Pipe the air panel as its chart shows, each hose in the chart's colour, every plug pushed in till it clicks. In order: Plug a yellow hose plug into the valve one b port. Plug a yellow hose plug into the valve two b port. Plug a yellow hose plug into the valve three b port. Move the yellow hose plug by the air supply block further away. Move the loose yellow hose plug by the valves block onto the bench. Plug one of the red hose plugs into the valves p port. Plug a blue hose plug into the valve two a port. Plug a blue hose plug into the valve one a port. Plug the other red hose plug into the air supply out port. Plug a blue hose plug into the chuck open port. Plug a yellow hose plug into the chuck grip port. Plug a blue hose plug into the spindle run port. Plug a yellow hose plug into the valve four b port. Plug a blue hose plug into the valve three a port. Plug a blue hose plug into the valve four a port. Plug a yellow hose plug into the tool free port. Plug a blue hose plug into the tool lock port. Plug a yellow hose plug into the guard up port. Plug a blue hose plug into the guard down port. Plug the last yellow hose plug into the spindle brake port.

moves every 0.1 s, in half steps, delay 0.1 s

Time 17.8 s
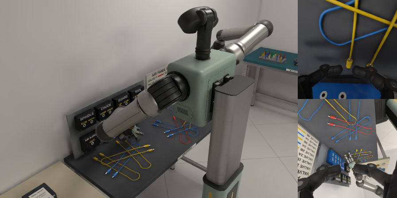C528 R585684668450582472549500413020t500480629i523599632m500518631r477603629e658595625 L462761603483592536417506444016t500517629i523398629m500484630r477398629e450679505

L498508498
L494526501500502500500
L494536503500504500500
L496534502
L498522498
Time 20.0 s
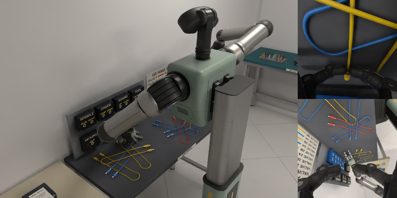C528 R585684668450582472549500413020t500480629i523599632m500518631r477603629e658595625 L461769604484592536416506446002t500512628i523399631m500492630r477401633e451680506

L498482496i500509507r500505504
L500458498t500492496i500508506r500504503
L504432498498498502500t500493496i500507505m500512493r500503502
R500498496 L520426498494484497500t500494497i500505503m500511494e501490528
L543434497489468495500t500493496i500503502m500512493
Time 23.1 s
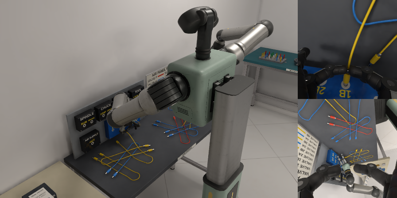C528 R585684668450582472549500413020t500480629i523599632m500518631r477603629e658595625 L460756615483597517440504420001t500511628i523422645m500493631r477413642e459676528

L490490503m500515490
L483488508500498500500
L479490512
L476492513
L470492519
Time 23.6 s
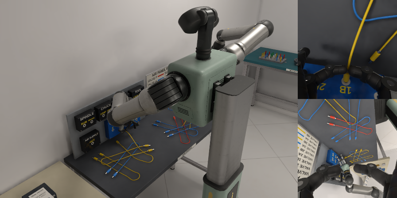C528 R585684668450582472549500413020t500480629i523599632m500518631r477603629e658595625 L458755616483597517440503420001t500511629i523422645m500492631r477413642e459675529

L470490519
L470488519
L476488515
L487492509
L494496501
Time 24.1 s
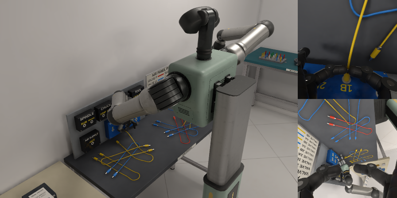C528 R585684668450582472549500413020t500480629i523599632m500518631r477603629e658596625 L457755616484597516436502423001t500511629i523422645m500492631r477413641e459674530

L502498498
L504500496
hold
hold
hold
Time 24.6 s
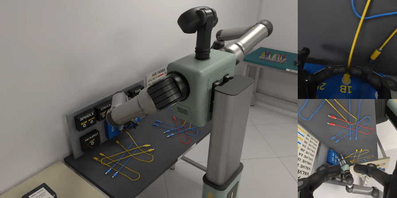C528 R585684668450582472549500413020t500480629i523599632m500518631r477603629e658595625 L458755616483597517438503421001t500511629i523422645m500493631r477413641e459675529

Lt500490494
Lt500492495i500497499m500513491r500498499
Lt500498498i500488494m500504496r500493495
Lt500505500i500482489m500494499r500489492
Lt500507501i500483489m500491500
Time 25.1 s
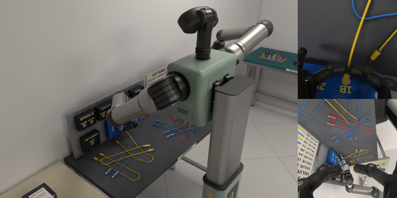C528 R585684668450582472549500413020t500480629i523599632m500518631r477603629e658595625 L458755616483597517439503421001t500511629i523415642m500492631r477412641e459675529

Lt500507501i500487491m500491501r500490492
Lt500504500i500492493m500495500r500489492
Lr500488490
Li500498498r500487489
L504486498i500496496r500486488
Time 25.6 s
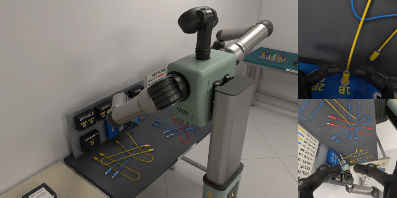C528 R585684668450582472549500413020t500480629i523599632m500518631r477603629e658595625 L458755615483597516440503420016t500518629i523401632m500484630r477409638e459675529

L513470489i500496496r500486487
L509460461502498500500r500489489
L494452427504498502500r500494494e459496441
L473464400507496505500r500499499e433474418
L457486388507496505500e421454402
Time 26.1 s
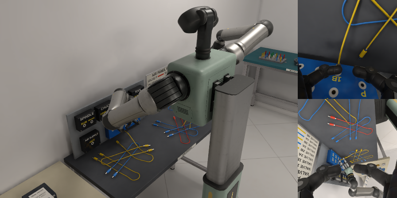C528 R585684669450582472549500413020t500480629i523599632m500518631r477603629e658595625 L458746606481596519441504420017t500518629i523401632m500484630r477396628e454675522

L443504385505496505500e426450393
L432510393505496505500e449462387
L427518399507496507500e474486376
L425528403507496507500i500496496
L432540424505496507500
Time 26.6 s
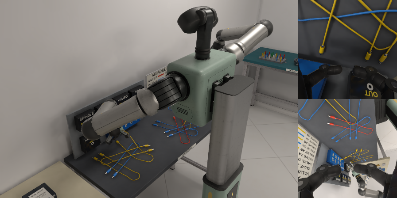C528 R585684668450582472549500413020t500480629i523599632m500518631r477603629e658595625 L440749577474593525444506418017t500518629i523401633m500484630r477399631e439666491

L443552457504498504500
L460554483i500496496
L480542498
L496524504502500500500
L500508500i500496496
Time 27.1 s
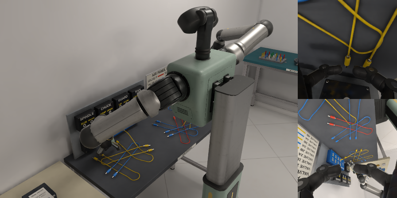C528 R585684668450582472549500413020t500480629i523599632m500518631r477603629e658595625 L429761570472592526445507417017t500518629i523402633m500484630r477399631e439667478

hold
hold
hold
Li500496496
hold
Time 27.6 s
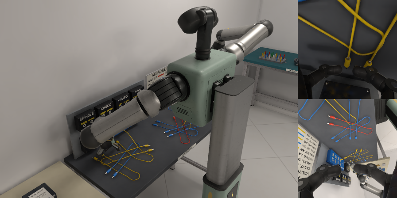C528 R585684668450582472549500413020t500480629i523599632m500518631r477603629e658595625 L429762570472592527445507417017t500518629i523402633m500484630r477399631e440667478

L498498500
Li500494494
hold
Li500496496
Li500496496
L500504498
L502522498500506502500i500496496
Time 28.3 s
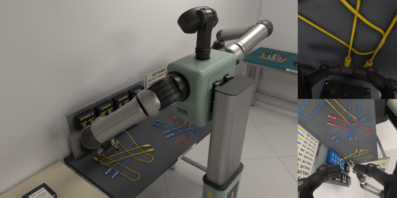C528 R585684668450582472549500413020t500480629i523599632m500518631r477603629e658595625 L429762570472592527445507417017t500518629i523402633m500484630r477399631e440667478

L502538496500510502500
L502538496500508502500
L500524498
L500512498i500496496
Li500501501
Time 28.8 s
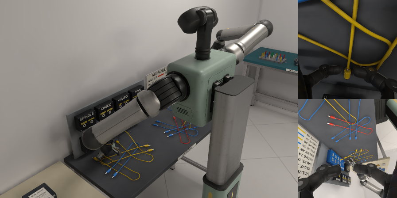C528 R585684668450582472549500413020t500480629i523599632m500518631r477603629e658595625 L429769571472592528441506420017t500518629i523401632m500484630r477399631e441670479

Li500501501
hold
Lt500499501i500500499
hold
Lt500498501i500496496m500502501r500498498
